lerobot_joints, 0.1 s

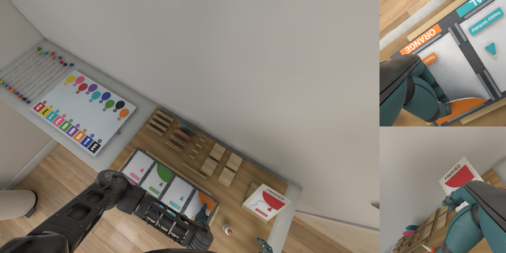R joints -37 55 -81 87 62 99 48, -23 -251 145, 63 76 -13, 77 -64 -1, 96, tips 16 -12 123, 24 106 124, 6 106 126, -10 40 66. L joints 31 10 -118 107 9 -82 -88, 124 -72 56, 68 -38 -63, 58 -25 78, 0, tips 15 -37 124, 17 -51 126, 6 -43 68, -10 -41 61. Torso joints 676. Base. Head 3 69. Camera 216 3 874, 36 2 -93, 4 -100 0
{"right_j1.pos": -37.0, "right_j2.pos": 54.5, "right_j3.pos": -81.2, "right_j4.pos": 87.2, "right_j5.pos": 62.3, "right_j6.pos": 99.3, "right_j7.pos": 48.2, "right_grip.pos": 100, "right_thumb_x.pos": 15.6, "right_thumb_y.pos": -12.4, "right_thumb_z.pos": 122.9, "right_index_x.pos": 23.7, "right_index_y.pos": 105.8, "right_index_z.pos": 124.3, "right_middle_x.pos": 6.4, "right_middle_y.pos": 106.2, "right_middle_z.pos": 125.5, "right_ring_x.pos": -10.1, "right_ring_y.pos": 40.2, "right_ring_z.pos": 65.6, "left_j1.pos": 30.6, "left_j2.pos": 9.6, "left_j3.pos": -117.6, "left_j4.pos": 107.0, "left_j5.pos": 8.6, "left_j6.pos": -82.1, "left_j7.pos": -87.7, "left_grip.pos": 0, "left_thumb_x.pos": 15.1, "left_thumb_y.pos": -37.3, "left_thumb_z.pos": 124.3, "left_index_x.pos": 16.6, "left_index_y.pos": -51.2, "left_index_z.pos": 125.5, "left_middle_x.pos": 6.3, "left_middle_y.pos": -43.4, "left_middle_z.pos": 68.1, "left_ring_x.pos": -9.7, "left_ring_y.pos": -41.4, "left_ring_z.pos": 60.8, "t1.pos": 676.0, "forward.pos": 0.0, "left.pos": 0.0, "turn_left.pos": 0.0, "pan.pos": 2.6, "tilt.pos": 68.8}

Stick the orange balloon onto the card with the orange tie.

{"right_j1.pos": -37.0, "right_j2.pos": 54.5, "right_j3.pos": -81.2, "right_j4.pos": 87.2, "right_j5.pos": 62.3, "right_j6.pos": 99.3, "right_j7.pos": 48.2, "right_grip.pos": 100, "right_thumb_x.pos": 15.5, "right_thumb_y.pos": -12.5, "right_thumb_z.pos": 122.9, "right_index_x.pos": 24.1, "right_index_y.pos": 105.8, "right_index_z.pos": 124.2, "right_middle_x.pos": 6.3, "right_middle_y.pos": 105.9, "right_middle_z.pos": 125.4, "right_ring_x.pos": -10.1, "right_ring_y.pos": 40.3, "right_ring_z.pos": 65.3, "left_j1.pos": 30.7, "left_j2.pos": 9.5, "left_j3.pos": -117.6, "left_j4.pos": 107.0, "left_j5.pos": 8.6, "left_j6.pos": -82.1, "left_j7.pos": -87.7, "left_grip.pos": 0, "left_thumb_x.pos": 15.9, "left_thumb_y.pos": -43.3, "left_thumb_z.pos": 122.7, "left_index_x.pos": 17.7, "left_index_y.pos": -47.0, "left_index_z.pos": 124.4, "left_middle_x.pos": 6.3, "left_middle_y.pos": -43.4, "left_middle_z.pos": 68.0, "left_ring_x.pos": -9.7, "left_ring_y.pos": -41.4, "left_ring_z.pos": 60.7, "t1.pos": 676.0, "forward.pos": -0.1, "left.pos": -0.2, "turn_left.pos": 0.0, "pan.pos": 2.5, "tilt.pos": 68.8}
